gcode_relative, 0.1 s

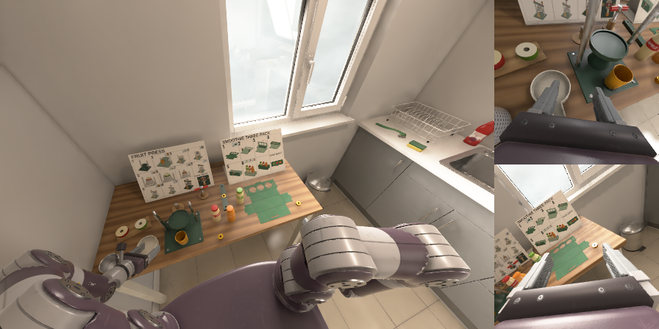R 209 -404 216, 92 -25 -29, -33 -90 -29, 94. L 409 298 82, 68 -36 -64, -46 -89 1, 63. Base. Camera 17 -27 875, 67 -24 -71, -34 -94 0

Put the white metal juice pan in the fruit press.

T1 G91 G1 X0.1 Y0.4 Z0.1
T2 G91 G1 X-0.7 Y4.2 Z-4.1 A0.1 B-0.2 C-0.4 S63.4
